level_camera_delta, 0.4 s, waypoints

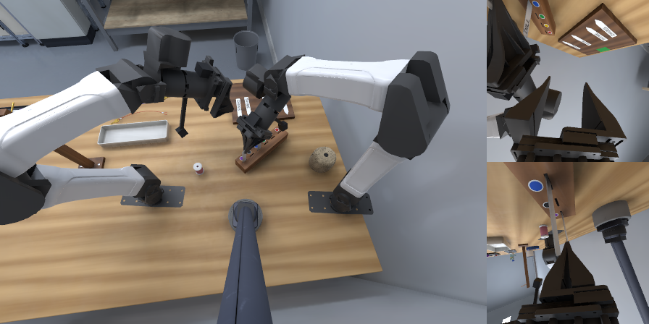R 11 523 283, -56 63 -54, 68 -2 -73, 0. L -53 428 384, 72 54 44, -53 1 85, 60. Camera 623, 0 91 42, 100 0 0

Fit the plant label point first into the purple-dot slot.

R498504502501500501499 L500500500
